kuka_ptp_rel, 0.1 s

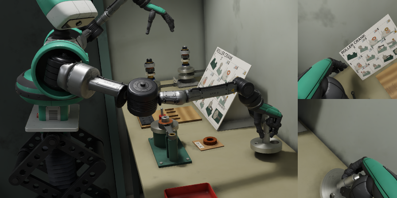R joints 78 35 -63 47 70 -53 -4, 723 -319 81, 0 0 -100, 98 19 0, 16, tips 15 30 124, 24 62 126, 5 62 125, -10 43 56, -22 42 51. L joints 105 71 -60 112 82 -94 38, 482 293 384, 0 -1 -100, -100 1 0, 96, tips 15 12 123, 21 -106 124, 4 -106 125, -13 -107 122, -28 -104 102. Torso joints 229. Base. Camera 169 -1478 660, 12 94 -32, 98 -16 -8

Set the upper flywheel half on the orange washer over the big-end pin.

R: PTP_REL {A1 -0.02, A2 0.04, A3 0.03, A4 0.05, A5 0.00, A6 -0.01, A7 0.00}
R: GRIP(0.9)
R: SET_thumb({thumb_x 0.1, thumb_y -1.1, thumb_z 1.1})
